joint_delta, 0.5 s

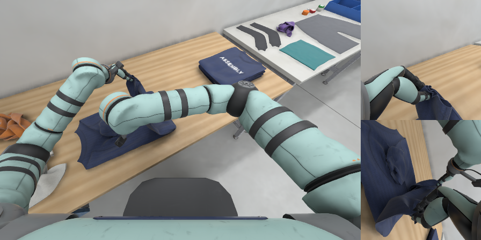R joints 82 5 -70 101 82 -133 100, 388 122 972, 23 -40 -89, 78 63 -8, 0, tips 12 26 103, 17 36 103, 3 35 103. L joints 36 45 -19 107 56 -83 102, 583 225 973, 28 -49 -83, -88 -47 -3, 0, tips 12 -27 105, 17 -40 105, 3 -40 107. Torso joints 264. Base. Head 0 53. Camera 120 2 1375, 52 0 -85, 0 -100 0

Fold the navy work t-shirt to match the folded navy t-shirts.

R509478472472503479506500t504528487i497484490m501493496 L455492521499465591476499t505466483i498520489m502513492 B500500500
